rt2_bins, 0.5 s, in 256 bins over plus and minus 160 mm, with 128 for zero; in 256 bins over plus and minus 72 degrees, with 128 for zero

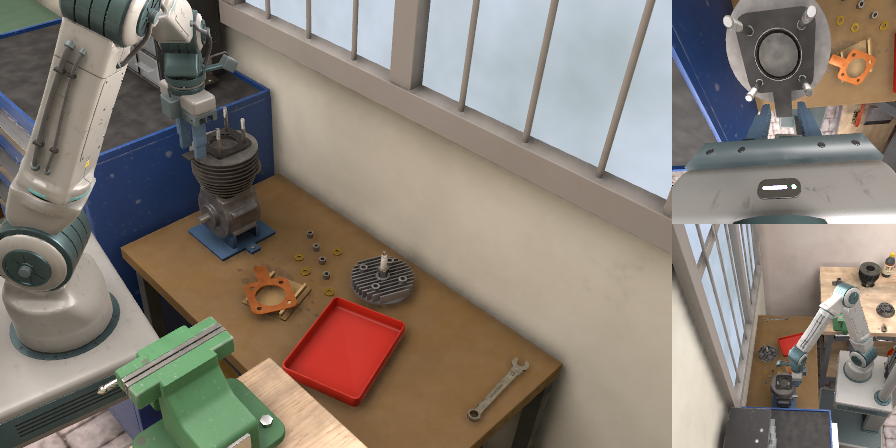R 381 194 244, -1 1 -100, 14 -99 -1, 38. Base. Camera -38 -881 943, 45 65 -61, 83 -56 2

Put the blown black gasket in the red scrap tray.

0 128 128 121 128 128 128 167 128 128 128
